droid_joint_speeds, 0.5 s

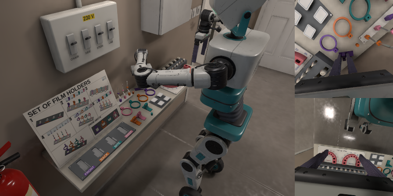R joints 99 57 -76 137 -71 101 -97, 289 -200 223, 0 0 -100, 0 100 0, 128. L joints 75 21 -85 75 74 -78 17, 557 81 31, 11 -8 -99, 61 79 0, 20. Torso joints 381. Base. Camera -111 930 795, 45 -63 -63, -81 -59 2

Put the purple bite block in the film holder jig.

[0.00, 0.00, 0.00, 0.00, 0.00, 0.00, 0.00, 0.00, 0.00, 0.00, 0.00, 0.00, 0.00, 0.00, 0.00, 1.00, 0.000, 0.000, 0.000, 0.000]
